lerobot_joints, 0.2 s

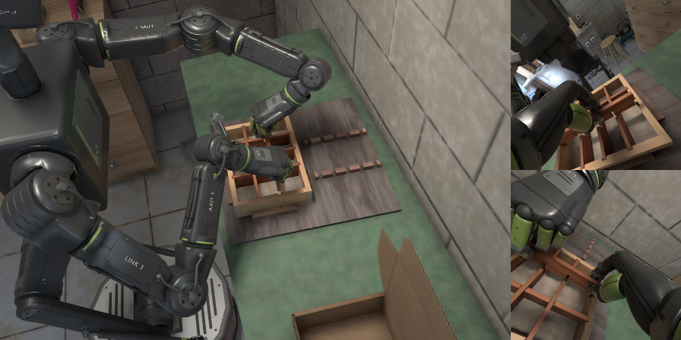R joints 33 18 -49 119 5 -92 55, 470 -37 106, 15 11 -98, 99 2 15, 2, tips 15 36 124, 23 54 125, 6 53 125, -10 41 57, -21 40 52. L joints 84 8 -103 45 122 -113 -139, 467 106 109, -14 4 -99, 99 2 -14, 2, tips 14 -37 124, 22 -53 126, 5 -54 125, -10 -42 56, -22 -42 51. Torso joints 453. Base. Camera 389 -744 1021, 3 62 -78, 98 -17 -10
{"right_j1.pos": 33.0, "right_j2.pos": 18.3, "right_j3.pos": -49.0, "right_j4.pos": 118.5, "right_j5.pos": 5.4, "right_j6.pos": -92.0, "right_j7.pos": 54.8, "right_grip.pos": 2, "right_thumb_x.pos": 14.9, "right_thumb_y.pos": 36.4, "right_thumb_z.pos": 123.9, "right_index_x.pos": 23.0, "right_index_y.pos": 53.6, "right_index_z.pos": 125.3, "right_middle_x.pos": 6.0, "right_middle_y.pos": 53.3, "right_middle_z.pos": 124.8, "right_ring_x.pos": -9.7, "right_ring_y.pos": 41.4, "right_ring_z.pos": 56.6, "right_little_x.pos": -21.4, "right_little_y.pos": 40.3, "right_little_z.pos": 52.0, "left_j1.pos": 84.4, "left_j2.pos": 7.6, "left_j3.pos": -103.1, "left_j4.pos": 44.7, "left_j5.pos": 122.3, "left_j6.pos": -112.9, "left_j7.pos": -138.7, "left_grip.pos": 2, "left_thumb_x.pos": 14.0, "left_thumb_y.pos": -36.6, "left_thumb_z.pos": 123.7, "left_index_x.pos": 21.6, "left_index_y.pos": -53.3, "left_index_z.pos": 125.7, "left_middle_x.pos": 5.0, "left_middle_y.pos": -53.9, "left_middle_z.pos": 125.0, "left_ring_x.pos": -9.8, "left_ring_y.pos": -42.5, "left_ring_z.pos": 56.0, "left_little_x.pos": -21.8, "left_little_y.pos": -41.8, "left_little_z.pos": 50.5, "t1.pos": 453.1, "forward.pos": 0.0, "left.pos": 0.0, "turn_left.pos": 0.0}

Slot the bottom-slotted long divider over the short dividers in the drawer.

{"right_j1.pos": 31.6, "right_j2.pos": 18.7, "right_j3.pos": -49.6, "right_j4.pos": 117.5, "right_j5.pos": 4.2, "right_j6.pos": -89.7, "right_j7.pos": 55.2, "right_grip.pos": 0, "right_thumb_x.pos": 17.4, "right_thumb_y.pos": 58.6, "right_thumb_z.pos": 114.7, "right_index_x.pos": 20.8, "right_index_y.pos": 41.9, "right_index_z.pos": 120.5, "right_middle_x.pos": 5.5, "right_middle_y.pos": 42.4, "right_middle_z.pos": 119.3, "right_ring_x.pos": -9.8, "right_ring_y.pos": 41.6, "right_ring_z.pos": 56.2, "right_little_x.pos": -21.2, "right_little_y.pos": 40.8, "right_little_z.pos": 51.6, "left_j1.pos": 83.0, "left_j2.pos": 6.8, "left_j3.pos": -103.2, "left_j4.pos": 43.2, "left_j5.pos": 121.2, "left_j6.pos": -112.3, "left_j7.pos": -139.9, "left_grip.pos": 0, "left_thumb_x.pos": 16.0, "left_thumb_y.pos": -58.6, "left_thumb_z.pos": 114.7, "left_index_x.pos": 20.0, "left_index_y.pos": -40.1, "left_index_z.pos": 120.3, "left_middle_x.pos": 5.5, "left_middle_y.pos": -44.3, "left_middle_z.pos": 119.3, "left_ring_x.pos": -10.0, "left_ring_y.pos": -42.0, "left_ring_z.pos": 56.5, "left_little_x.pos": -21.3, "left_little_y.pos": -41.4, "left_little_z.pos": 50.8, "t1.pos": 453.3, "forward.pos": 0.0, "left.pos": 0.0, "turn_left.pos": 0.0}
